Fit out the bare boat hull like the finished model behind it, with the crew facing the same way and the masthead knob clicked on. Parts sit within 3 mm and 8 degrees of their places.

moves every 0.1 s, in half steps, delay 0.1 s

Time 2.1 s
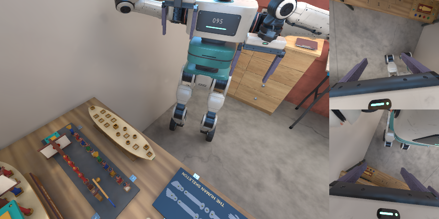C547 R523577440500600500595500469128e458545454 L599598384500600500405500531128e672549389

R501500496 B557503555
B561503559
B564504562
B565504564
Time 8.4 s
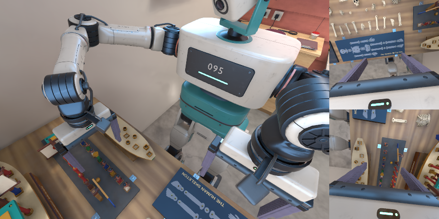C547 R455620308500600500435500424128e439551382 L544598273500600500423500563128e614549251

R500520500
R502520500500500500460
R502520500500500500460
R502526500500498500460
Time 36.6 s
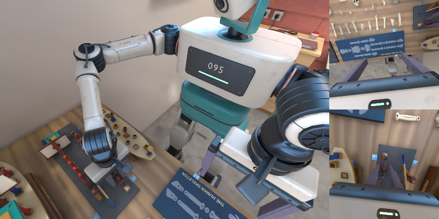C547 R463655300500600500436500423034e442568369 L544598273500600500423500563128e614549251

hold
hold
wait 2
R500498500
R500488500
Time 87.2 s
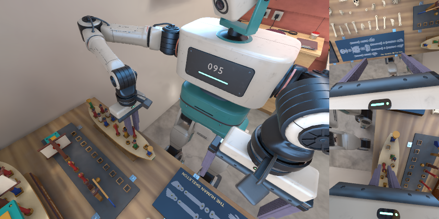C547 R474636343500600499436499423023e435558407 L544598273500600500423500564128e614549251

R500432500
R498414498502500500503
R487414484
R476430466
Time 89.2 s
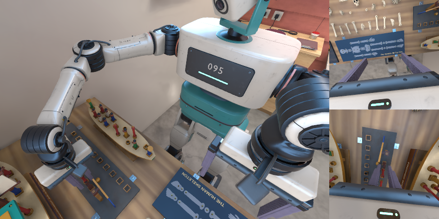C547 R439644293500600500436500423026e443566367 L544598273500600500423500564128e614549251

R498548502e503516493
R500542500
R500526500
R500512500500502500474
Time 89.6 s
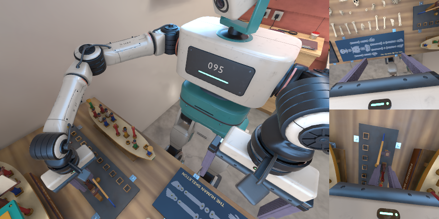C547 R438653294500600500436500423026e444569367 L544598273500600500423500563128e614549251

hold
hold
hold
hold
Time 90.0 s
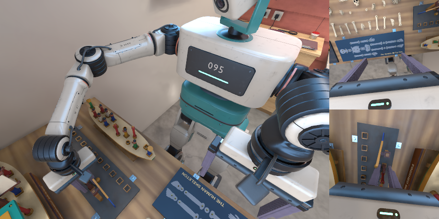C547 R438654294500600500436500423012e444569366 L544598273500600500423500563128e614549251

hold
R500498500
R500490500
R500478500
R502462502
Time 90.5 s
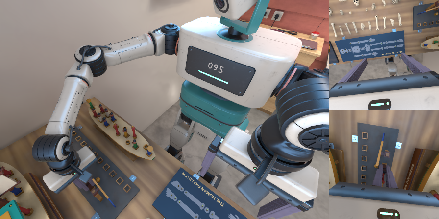C547 R438652294500600500436500423011e444568367 L544598273500600500423500563128e614548251

R505446503
R521424517
R542410532
R565416550
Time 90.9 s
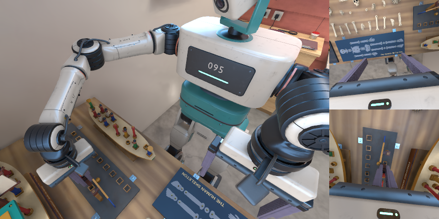C547 R442638296499600500436499423011e441560372 L544598273500600500423500564128e614548251

R584434563
R593464572e488472547
R595488573e492482536
R597500573e493490530
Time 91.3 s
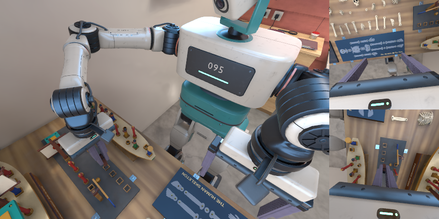C547 R460626310499600499436499423011e438553383 L544598273500600500423500563128e614549251

R597504571
R592518568
R584532563
R563542548
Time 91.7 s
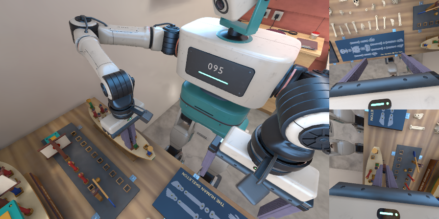C547 R482630326499600500436499423011e437554385 L544598273500600500423500564128e614549251

R541542530
R520526513
hold
hold
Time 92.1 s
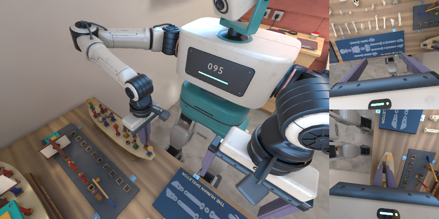C547 R488635330500600500436500423011e437556384 L544598273500600500423500564128e614549251

R500500500
hold
R500504500
R500508500
R500512500
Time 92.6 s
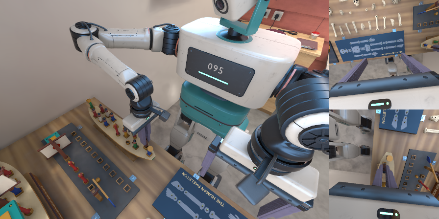C547 R488636330500600500436500423011e437557384 L544598273500600500423500564128e614549251

R500514500
R500516500502500500500
R500516502504500501500
R500512502
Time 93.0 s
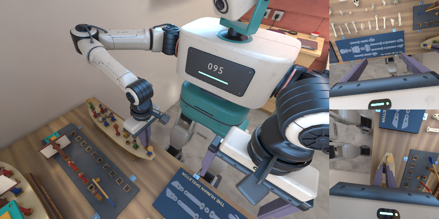C547 R488640330499600502436501423011e438559383 L544598273500600500423500563128e614549251

R500508502502500500500
hold
hold
hold
R500500502502500500510
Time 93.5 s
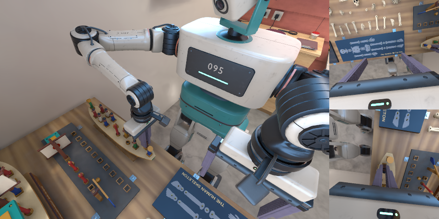C547 R488640330500600502436501423011e438559382 L544598273500600500423500563128e614549251

hold
hold
hold
hold
hold
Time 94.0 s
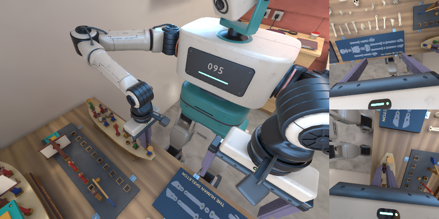C547 R488641330500600503436502423021e438559382 L544598273500600500423500564128e614549251

R500490500e502484500
R500472500e501478504
R497446496500502500505
R493422495500504500500
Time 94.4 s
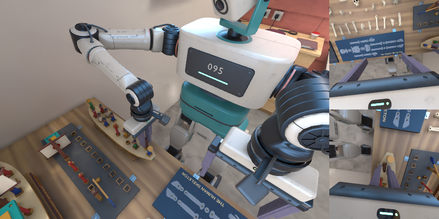C547 R488634330500600503435502424026e438555383 L544598273500600500423500564128e614549251

R478424488500518500500
R453446475500540500500
R429472461500560500500
R410490448500572500500
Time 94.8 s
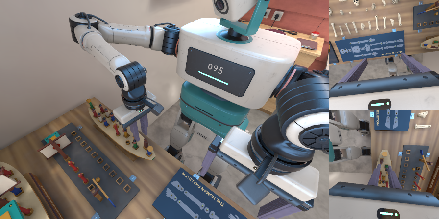C547 R481622326501600502421502439026e438550387 L544598273500600500423500564128e614549251

R399500444498578502500e500498500
R397502442498580502500e503496491
R397508442498580502500
R397524442498580502500
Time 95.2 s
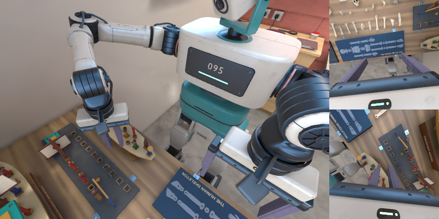C547 R459622314502600501400502494026e438551385 L544598273500600500423500563128e614549251

R399548442499578504500
R402574446499576504500
R419578455499566504500
R444564469499546504500
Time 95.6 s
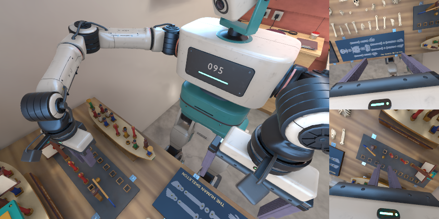C547 R437633303502600501414501551026e440558375 L544598273500600500423500563128e614549251

R471540483498526502500
R489518494
R497506496
hold
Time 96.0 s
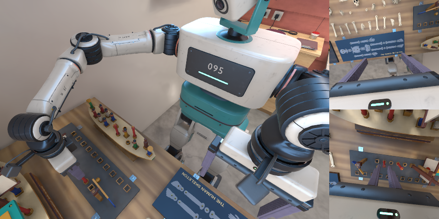C547 R431640299501600500424500565026e441561373 L544598273500600500423500564128e614549251

hold
hold
R500516500498500502500
R500534500
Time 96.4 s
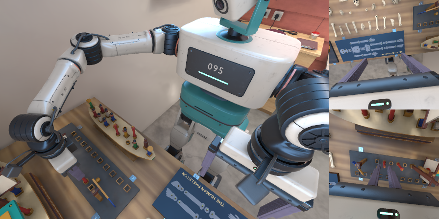C547 R431641299500600500424500564026e441561373 L544598273500600500423500564128e614549251

R500544502
R500540500
R500524498
R500508500500500500474
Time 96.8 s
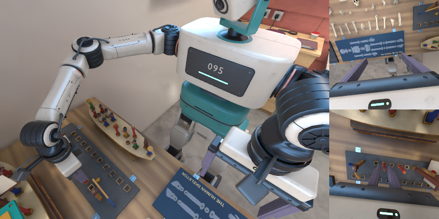C547 R431650299500600500424500564026e441565372 L544598273500600500423500564128e614549251

hold
R500500500
hold
hold
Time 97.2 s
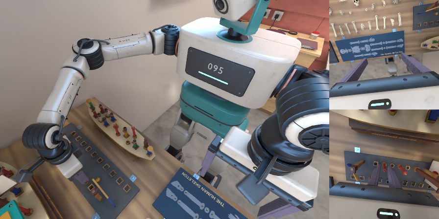C547 R431650299500600500424500564013e441565372 L544598273500600500423500564128e614549251

hold
R500498500
R500490500
R500478502
R505456507
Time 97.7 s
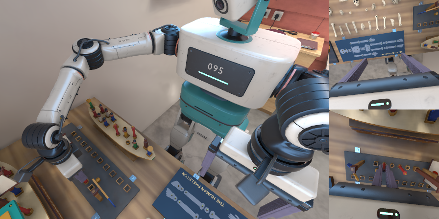C547 R431648300500600500424500564013e441564373 L544598273500600500423500563128e614549251

R515434516
R536416534e489446540
R554410556
R567426572
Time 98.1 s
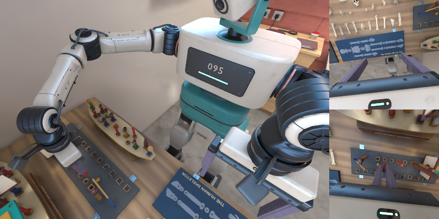C547 R437633305499600499424500564013e438554382 L544598273500600500423500563128e614549251

R576448578
R581474582
R581496582
R576516577
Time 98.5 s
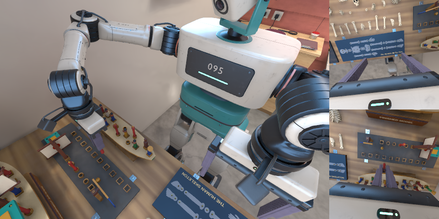C547 R454623322499600499424500564013e436550397 L544598273500600500423500564128e614549251

R568532570
R551542552e498508523
R532542533e498508512
R515526516e499508504
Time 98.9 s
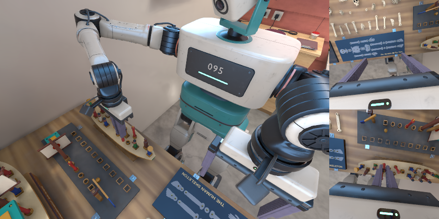C547 R467630335499600500424500564013e435552403 L544598273500600500423500563128e614549251

Re498506502
hold
hold
R500504498
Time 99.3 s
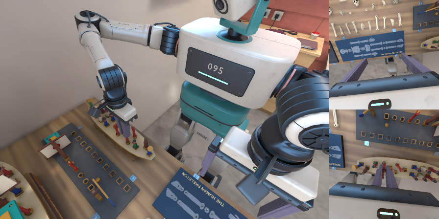C547 R468632336500600500424500564013e435553403 L544598273500600500423500564128e614549251

R501510496498500498500
R502518498
R500520500
R500516500
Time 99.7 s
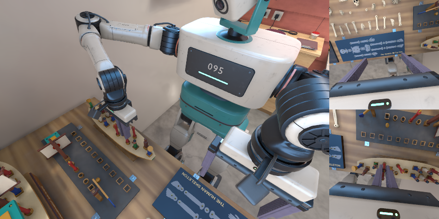C547 R468635336501600499424501564013e435555403 L544598273500600500423500564128e614549251

R500510500
R500506500
hold
hold
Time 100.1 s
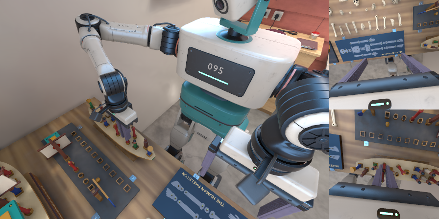C547 R468637335500600499424501565013e435555403 L544598273500600500423500564128e614549251

R500502500500500500510
hold
hold
hold
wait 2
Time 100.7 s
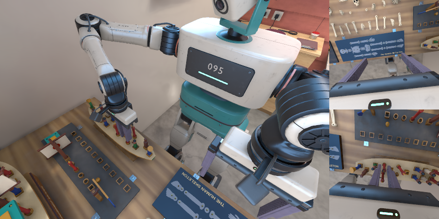C547 R468637335500600499424501565023e435556403 L544598273500600500423500563128e614549251

R500490500500500500504
R500470500
R491452495
R476438488
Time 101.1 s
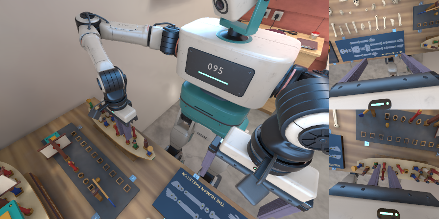C547 R466630335500600499424501565027e435553403 L544598273500600500423500563128e614549251

R452448478
R427474464
R409494454e502494477
R400500450
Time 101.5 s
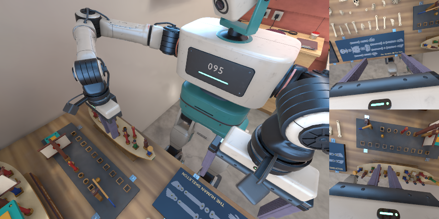C547 R449624327501600499424501565027e436551402 L544598273500600500423500564128e614549251

R398504448500500502500
R398512450
R402532450500500502500
R407562451
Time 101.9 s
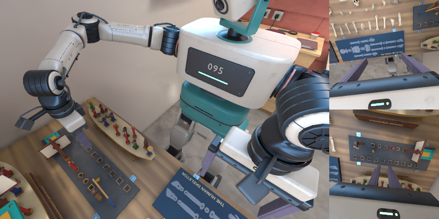C547 R430627317501600500424501565027e436554392 L544598273500600500423500563128e614549251

R422574460
R447564474
R469540485
hold
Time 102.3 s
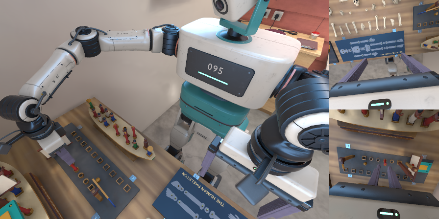C547 R417640311501600500424501565027e437561382 L544598273500600500423500564128e614549251

R498504498
R500500500500500502500
hold
R502510500
